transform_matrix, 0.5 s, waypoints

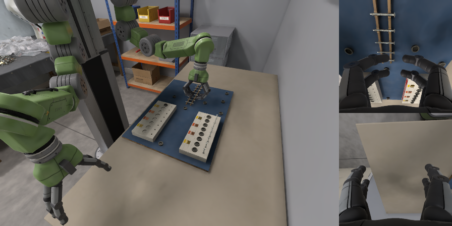R 403 -501 91, 18 0 -98, 0 100 0, 126, tips 18 -74 147, 18 74 147, -18 74 147, -18 -74 147. L 523 82 48, 0 -18 -98, 100 1 -1, 24, tips 18 20 130, 18 -20 131, -18 -20 131, -18 19 130. Base. Camera 708 -557 516, -35 67 -66, 90 44 -3
right matrix: -0.984 0.003 0.177 0.403 0.002 1.000 -0.004 -0.501 -0.177 -0.003 -0.984 0.091; gripper: 0.126; thumb: 0.018 -0.074 0.147; index: 0.018 0.074 0.147; middle: -0.018 0.074 0.147; ring: -0.018 -0.074 0.147
left matrix: -0.009 1.000 -0.005 0.523 0.983 0.008 -0.181 0.082 -0.181 -0.006 -0.983 0.048; gripper: 0.024; thumb: 0.018 0.020 0.130; index: 0.018 -0.020 0.131; middle: -0.018 -0.020 0.131; ring: -0.018 0.019 0.130
base: 0.000 0.000 0.000

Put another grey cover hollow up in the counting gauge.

right matrix: -0.984 0.003 0.176 0.403 0.002 1.000 -0.004 -0.501 -0.176 -0.003 -0.984 0.091
left matrix: -0.008 1.000 0.003 0.647 0.984 0.009 -0.175 0.205 -0.175 0.002 -0.985 0.042; thumb: 0.018 0.021 0.130; index: 0.018 -0.021 0.131
